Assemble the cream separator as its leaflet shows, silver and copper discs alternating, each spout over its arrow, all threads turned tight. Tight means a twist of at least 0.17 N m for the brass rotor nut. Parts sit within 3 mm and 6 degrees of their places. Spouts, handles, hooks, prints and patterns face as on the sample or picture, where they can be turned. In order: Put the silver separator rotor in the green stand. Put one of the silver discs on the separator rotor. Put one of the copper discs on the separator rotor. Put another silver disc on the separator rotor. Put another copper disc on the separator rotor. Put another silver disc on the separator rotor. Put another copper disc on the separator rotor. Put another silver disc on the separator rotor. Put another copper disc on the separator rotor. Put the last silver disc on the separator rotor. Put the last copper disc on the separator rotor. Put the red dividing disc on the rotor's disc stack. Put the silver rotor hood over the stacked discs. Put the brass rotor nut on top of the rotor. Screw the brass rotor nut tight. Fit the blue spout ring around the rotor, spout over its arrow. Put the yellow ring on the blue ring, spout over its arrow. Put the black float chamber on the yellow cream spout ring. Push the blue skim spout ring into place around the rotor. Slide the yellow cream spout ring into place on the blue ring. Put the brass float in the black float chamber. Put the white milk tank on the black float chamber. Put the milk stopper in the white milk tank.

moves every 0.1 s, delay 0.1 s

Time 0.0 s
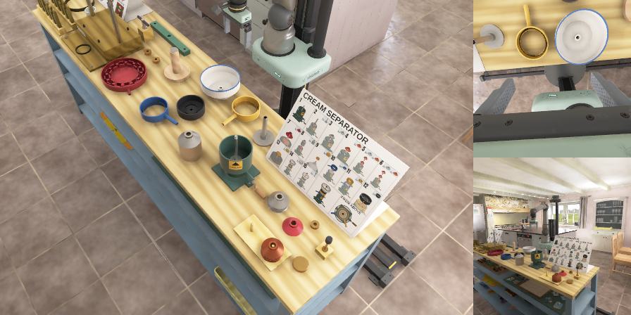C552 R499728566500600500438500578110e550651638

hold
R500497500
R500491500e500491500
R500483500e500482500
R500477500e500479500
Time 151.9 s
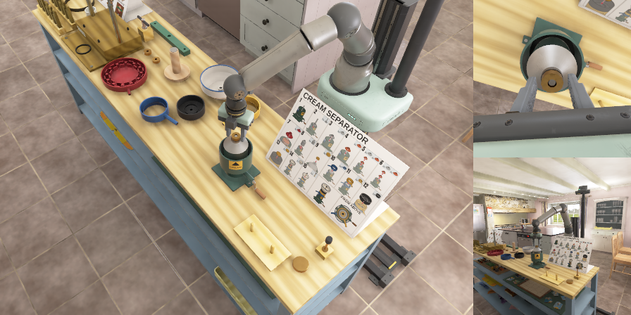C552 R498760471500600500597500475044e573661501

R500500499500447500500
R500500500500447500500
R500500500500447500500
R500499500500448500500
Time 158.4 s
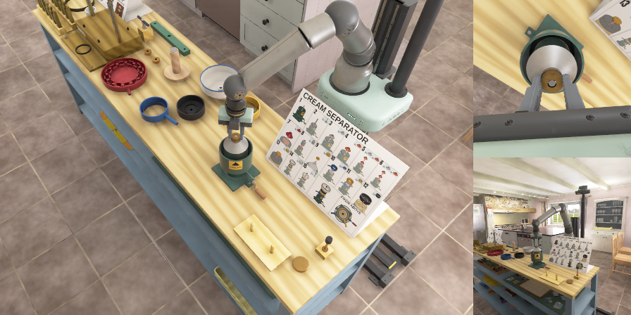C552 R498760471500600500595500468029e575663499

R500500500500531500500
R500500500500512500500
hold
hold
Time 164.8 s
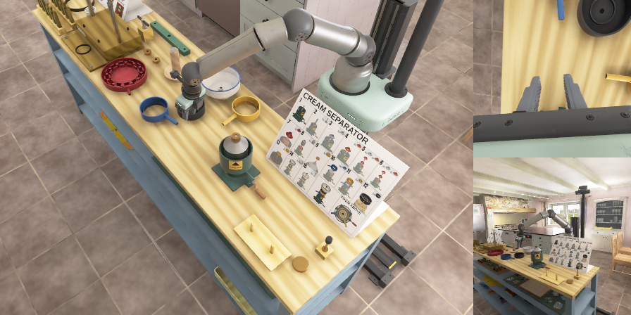C552 R451771507482598513555499583031e543678516

R479511516501482503500
R479511516501483503500
R479512516501483502500
R480512516501482502500
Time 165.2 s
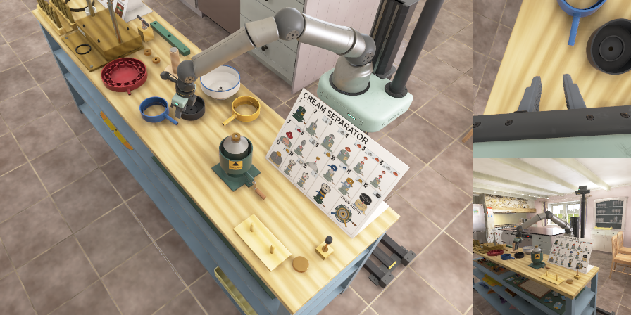C552 R443775514476597509534500594031e539681521

R480512516500482503497
R480512516500482503500
R479512516500482503500
R479513516500482503500
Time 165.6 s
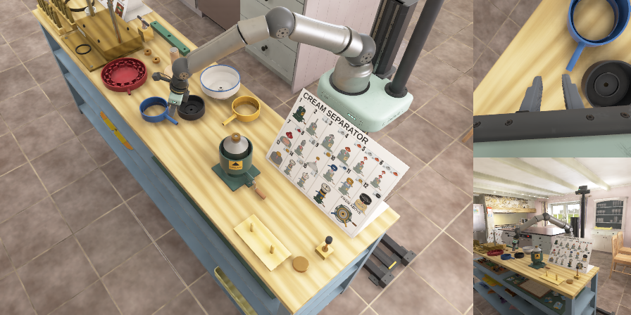C552 R432781522470595501503500600028e531687533

R480513516499482503500
R480514516499482503500
R479515517499482503497
R479517516499481503500
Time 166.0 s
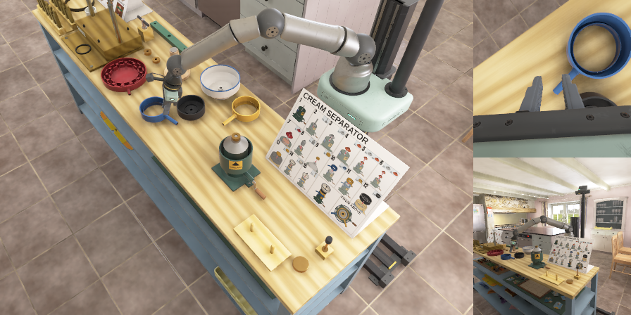C552 R423787529467594491475500597025e525697544

R481517515499483503500
R485516512499486502500
R490514508499490502500
R494512505500495501500
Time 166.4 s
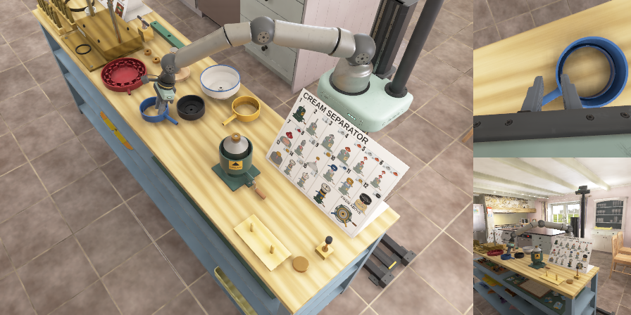C552 R416795535467593483454500589025e521710553

R497507502500498501500
hold
R500500501500500500500
hold
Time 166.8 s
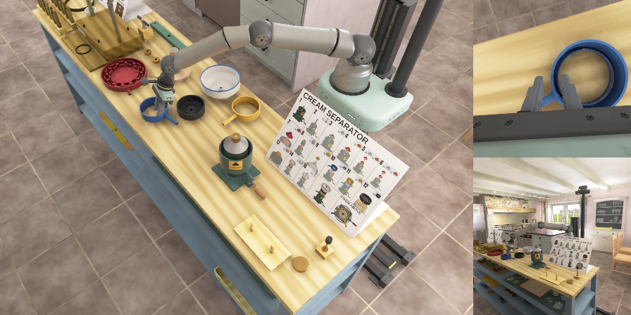C552 R415796535466592482452500588025e520712553

hold
R500507500
R500514500
R500515500
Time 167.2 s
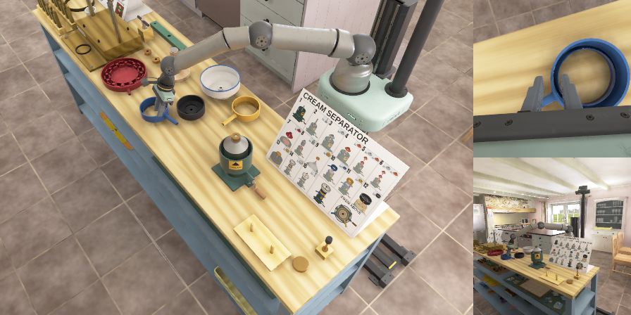C552 R415799535467593482452500588025e520713553

R500511500
hold
hold
R500500500500500500475
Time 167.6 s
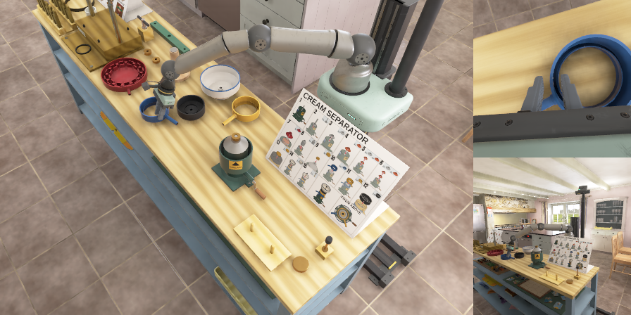C552 R415802535467593482452500588025e519717553

hold
hold
hold
hold
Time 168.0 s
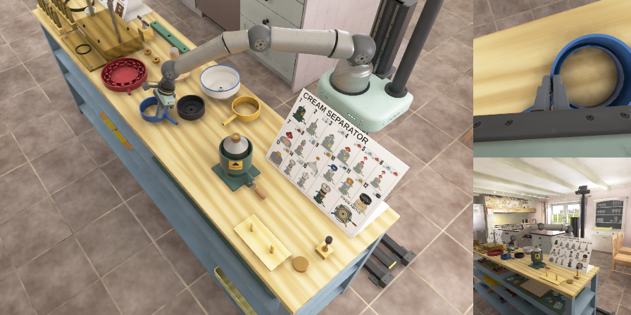C552 R415802535467593482452500588003e519717553

hold
R501491499500501500500
R503482497500503500500
R508474493500509500500
R514471489500515500500
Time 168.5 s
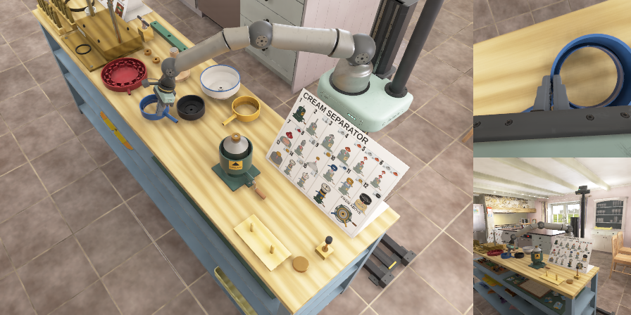C552 R417796534466593484459500591003e521708551

R517472487501517500500
R517476488501518500500
R516479488500518500500
R516480487500518499500
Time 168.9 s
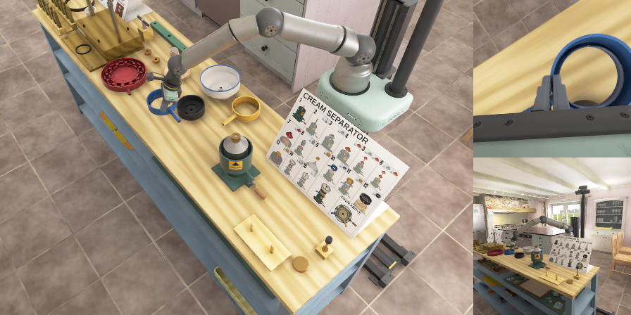C552 R425785528462592494485500599003e528691541

R516481487500518499500
R516482487500518500500
R516482487500518500500
R516483487501518500500
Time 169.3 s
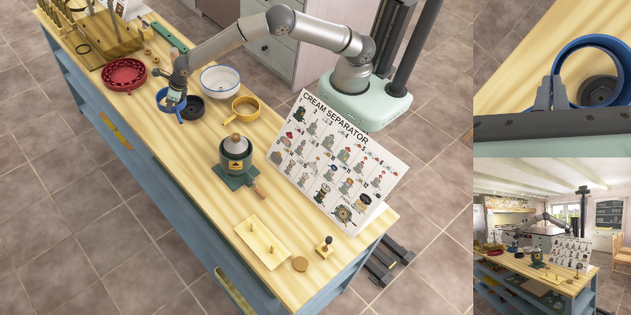C552 R432776522463593504513501599003e535683529

R516484487501518500500
R516484487500518500500
R516484487500518500500
R517485487500518500500
